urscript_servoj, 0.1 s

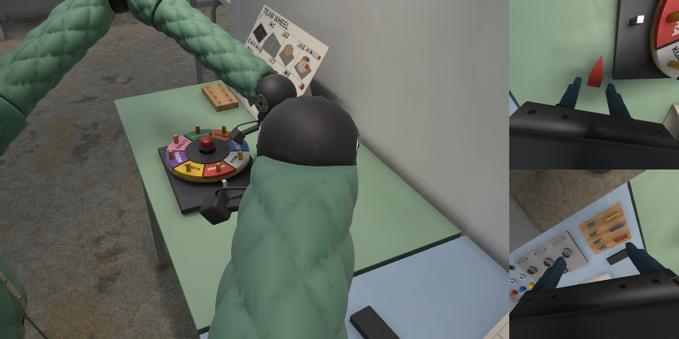R joints 119 59 -91 119 -65 103 -110, 598 -268 287, 0 0 -100, 11 99 0, 110. L joints 124 43 -123 112 109 -73 50, 717 194 87, 0 0 -100, 15 99 0, 46. Torso joints 488. Base. Camera 474 -559 706, 21 77 -60, 97 -26 -1
servoj([2.0837, 1.0225, -1.5870, 2.0846, -1.1297, 1.7962, -1.9201]) # right
rq_move(0) # right
servoj([2.1561, 0.7515, -2.1530, 1.9529, 1.9056, -1.2805, 0.8768]) # left
rq_move(149) # left
set_torso([0.488])
set_base([0.000, 0.000, 0.0000])

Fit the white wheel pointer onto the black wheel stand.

servoj([2.1366, 0.7497, -2.1672, 1.9573, 1.8832, -1.2570, 0.8745]) # left
set_base([0.000, 0.000, -0.0003])
